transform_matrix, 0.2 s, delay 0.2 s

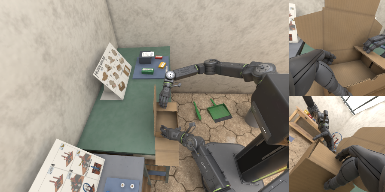R 572 -167 81, 11 55 -83, 17 81 56, 66, tips 13 -1 105, 18 77 106, 4 79 106, -11 75 102, -23 77 91. L 540 -9 70, 5 -73 -68, -100 -2 -6, 81, tips 13 13 102, 18 -93 102, 4 -93 104, -5 -86 103, -26 -94 81. Base. Camera 577 416 844, 14 -65 -75, -99 -11 -10
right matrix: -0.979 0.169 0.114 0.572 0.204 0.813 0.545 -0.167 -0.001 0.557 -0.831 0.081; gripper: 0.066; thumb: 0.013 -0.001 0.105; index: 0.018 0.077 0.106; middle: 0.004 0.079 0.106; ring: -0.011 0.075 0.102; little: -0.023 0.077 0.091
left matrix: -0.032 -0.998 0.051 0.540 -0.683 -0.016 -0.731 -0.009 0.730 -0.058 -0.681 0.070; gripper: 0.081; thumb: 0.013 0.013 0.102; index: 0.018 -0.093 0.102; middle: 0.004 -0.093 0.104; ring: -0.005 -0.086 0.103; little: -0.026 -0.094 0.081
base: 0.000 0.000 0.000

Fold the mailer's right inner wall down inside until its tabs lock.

right matrix: -0.984 0.144 0.106 0.576 0.176 0.883 0.435 -0.167 -0.031 0.446 -0.894 0.075; gripper: 0.050; thumb: 0.012 0.005 0.106; index: 0.018 0.077 0.107; middle: 0.004 0.079 0.105; ring: -0.011 0.076 0.102
left matrix: -0.015 -0.999 0.036 0.541 -0.672 -0.016 -0.740 -0.010 0.740 -0.036 -0.671 0.065; index: 0.018 -0.093 0.103; middle: 0.004 -0.092 0.104; ring: -0.010 -0.088 0.103; little: -0.023 -0.087 0.086
